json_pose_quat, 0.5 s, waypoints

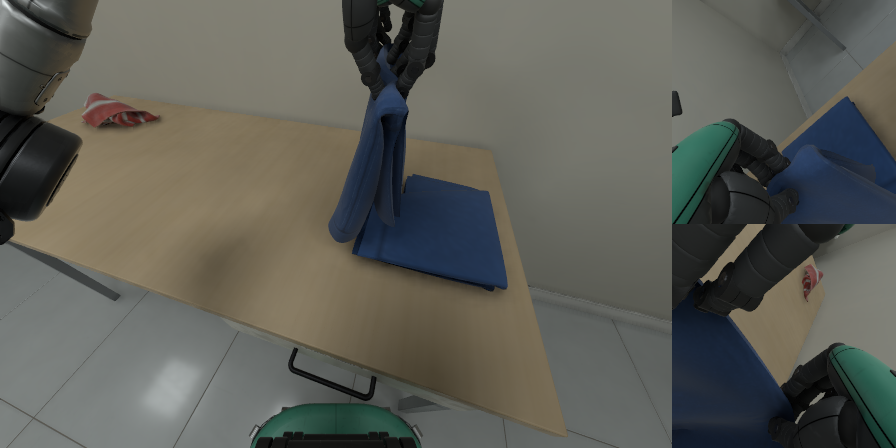R 628 -84 1105, 45 -9 -89, 20 98 0, 3, tips 15 42 123, 19 61 126, 3 58 125, -12 52 121, -28 54 110. L 466 -50 1107, 25 -5 -97, 20 98 0, 0, tips 16 -45 122, 22 -62 126, 3 -59 126, -13 -55 122, -28 -54 109. Base. Head 0 35. Camera 190 0 1195, 66 0 -75, 0 -100 0
{"right": {"position": [0.628, -0.084, 1.105], "rotation": [0.237, 0.097, 0.966, -0.021], "gripper": 0.003, "thumb": [0.015, 0.042, 0.123], "index": [0.019, 0.061, 0.126], "middle": [0.003, 0.058, 0.125], "ring": [-0.012, 0.052, 0.121], "little": [-0.028, 0.054, 0.110]}, "left": {"position": [0.466, -0.050, 1.107], "rotation": [0.130, 0.098, 0.987, -0.014], "gripper": 0.000, "thumb": [0.016, -0.045, 0.122], "index": [0.022, -0.062, 0.126], "middle": [0.003, -0.059, 0.126], "ring": [-0.013, -0.055, 0.122], "little": [-0.028, -0.054, 0.109]}, "base": [0.000, 0.000, 0.000], "head": [0.000, 0.612]}

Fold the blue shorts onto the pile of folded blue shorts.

{"right": {"position": [0.628, -0.084, 1.106], "rotation": [0.237, 0.098, 0.966, -0.022], "gripper": 0.000, "thumb": [0.019, 0.071, 0.107], "index": [0.020, 0.039, 0.117], "middle": [0.004, 0.047, 0.120], "ring": [-0.012, 0.053, 0.122], "little": [-0.027, 0.054, 0.110]}, "left": {"rotation": [0.130, 0.096, 0.987, -0.014], "thumb": [0.020, -0.071, 0.107], "index": [0.020, -0.039, 0.117], "middle": [0.005, -0.048, 0.121], "ring": [-0.013, -0.053, 0.122]}}
